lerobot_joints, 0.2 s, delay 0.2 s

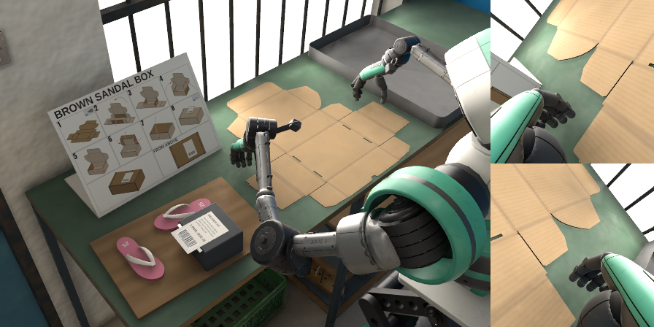R joints 43 44 -18 65 58 -72 -27, 578 -430 856, -15 -6 -99, 93 34 -16, 70, tips 15 5 125, 21 89 126, 4 89 125, -12 90 122, -28 91 108. L joints 51 21 -47 81 35 -76 20, 580 82 852, -15 7 -99, -93 32 16, 69, tips 15 -5 124, 21 -89 125, 4 -89 125, -12 -90 122, -27 -91 108. Torso joints 278. Base. Camera -189 792 1867, 54 -48 -69, -66 -75 1
{"right_j1.pos": 42.9, "right_j2.pos": 43.7, "right_j3.pos": -18.0, "right_j4.pos": 64.5, "right_j5.pos": 57.8, "right_j6.pos": -72.4, "right_j7.pos": -26.9, "right_grip.pos": 73, "right_thumb_x.pos": 15.1, "right_thumb_y.pos": 4.8, "right_thumb_z.pos": 124.7, "right_index_x.pos": 21.0, "right_index_y.pos": 89.5, "right_index_z.pos": 125.7, "right_middle_x.pos": 4.1, "right_middle_y.pos": 89.5, "right_middle_z.pos": 125.3, "right_ring_x.pos": -12.4, "right_ring_y.pos": 89.9, "right_ring_z.pos": 121.6, "right_little_x.pos": -27.8, "right_little_y.pos": 91.5, "right_little_z.pos": 108.4, "left_j1.pos": 50.9, "left_j2.pos": 21.2, "left_j3.pos": -47.2, "left_j4.pos": 81.1, "left_j5.pos": 35.1, "left_j6.pos": -75.7, "left_j7.pos": 20.0, "left_grip.pos": 72, "left_thumb_x.pos": 15.0, "left_thumb_y.pos": -4.8, "left_thumb_z.pos": 124.2, "left_index_x.pos": 21.0, "left_index_y.pos": -88.8, "left_index_z.pos": 125.0, "left_middle_x.pos": 4.1, "left_middle_y.pos": -89.5, "left_middle_z.pos": 125.4, "left_ring_x.pos": -12.4, "left_ring_y.pos": -90.0, "left_ring_z.pos": 121.6, "left_little_x.pos": -27.4, "left_little_y.pos": -91.3, "left_little_z.pos": 108.5, "t1.pos": 278.3, "forward.pos": 0.0, "left.pos": 0.0, "turn_left.pos": 0.0}

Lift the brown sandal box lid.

{"right_j1.pos": 42.7, "right_j2.pos": 43.5, "right_j3.pos": -18.0, "right_j4.pos": 64.3, "right_j5.pos": 57.8, "right_j6.pos": -72.0, "right_j7.pos": -27.1, "right_grip.pos": 73, "right_thumb_x.pos": 14.8, "right_thumb_y.pos": 4.2, "right_thumb_z.pos": 124.7, "right_index_x.pos": 20.9, "right_index_y.pos": 89.6, "right_index_z.pos": 125.7, "right_middle_x.pos": 4.0, "right_middle_y.pos": 89.1, "right_middle_z.pos": 125.3, "right_ring_x.pos": -12.4, "right_ring_y.pos": 89.7, "right_ring_z.pos": 121.6, "right_little_x.pos": -27.8, "right_little_y.pos": 91.6, "right_little_z.pos": 108.3, "left_j1.pos": 50.5, "left_j2.pos": 21.2, "left_j3.pos": -47.3, "left_j4.pos": 81.1, "left_j5.pos": 34.9, "left_j6.pos": -75.3, "left_j7.pos": 20.0, "left_grip.pos": 72, "left_thumb_x.pos": 15.2, "left_thumb_y.pos": -4.5, "left_thumb_z.pos": 124.2, "left_index_x.pos": 21.0, "left_index_y.pos": -88.8, "left_index_z.pos": 125.0, "left_middle_x.pos": 4.0, "left_middle_y.pos": -88.9, "left_middle_z.pos": 125.3, "left_ring_x.pos": -12.5, "left_ring_y.pos": -89.4, "left_ring_z.pos": 121.6, "left_little_x.pos": -27.5, "left_little_y.pos": -90.9, "left_little_z.pos": 108.5, "t1.pos": 278.3, "forward.pos": 0.0, "left.pos": 0.1, "turn_left.pos": 0.0}
